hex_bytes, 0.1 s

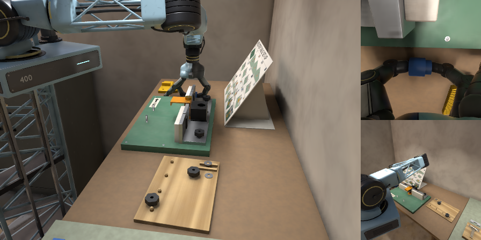R 55 509 1303, 1 100 0, -98 1 18, 36, tips 0 -33 158, 30 125 156, 0 26 160, -30 119 162. Base. Camera 518, 0 44 90, 100 1 0

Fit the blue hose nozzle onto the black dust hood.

800800800800800800E008008008008008008008007EF800800800800800800800
